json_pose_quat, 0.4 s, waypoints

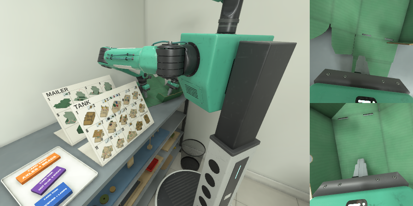R 648 -122 17, -1 37 -93, 97 25 8, 0. L 642 116 41, 5 -22 -97, -97 -26 1, 0. Base. Camera -410 548 547, 80 -40 -45, -43 -90 3
{"right": {"position": [0.648, -0.122, 0.017], "rotation": [0.120, -0.596, -0.781, -0.145], "gripper": 0.000}, "left": {"position": [0.642, 0.116, 0.041], "rotation": [0.072, 0.787, -0.606, 0.089], "gripper": 0.000}, "base": [0.000, 0.000, 0.000]}

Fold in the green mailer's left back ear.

{"right": {"position": [0.643, -0.123, 0.002], "rotation": [0.124, -0.597, -0.781, -0.135]}, "left": {"position": [0.727, 0.161, 0.038], "rotation": [0.082, 0.786, -0.605, 0.102]}}
